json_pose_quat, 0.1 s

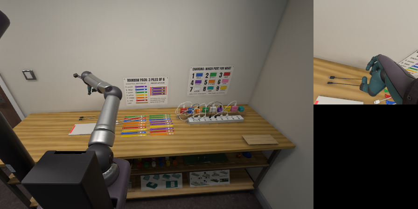R 762 320 271, 3 30 -95, 99 -13 -1, 11, tips 17 29 107, 18 66 108, 7 43 74, -10 40 66, -21 39 60. Base. Camera -322 -239 823, 85 1 -52, 1 -100 0
{"arm": {"position": [0.762, 0.320, 0.271], "rotation": [0.104, -0.743, -0.652, -0.113], "gripper": 0.011, "thumb": [0.017, 0.029, 0.107], "index": [0.018, 0.066, 0.108], "middle": [0.007, 0.043, 0.074], "ring": [-0.010, 0.040, 0.066], "little": [-0.021, 0.039, 0.060]}, "base": [0.000, 0.000, 0.000]}

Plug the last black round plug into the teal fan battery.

{"arm": {"position": [0.762, 0.319, 0.271], "rotation": [0.104, -0.743, -0.652, -0.112], "thumb": [0.018, 0.028, 0.106], "ring": [-0.010, 0.040, 0.065], "little": [-0.021, 0.039, 0.059]}, "base": [-0.003, 0.034, 0.000]}
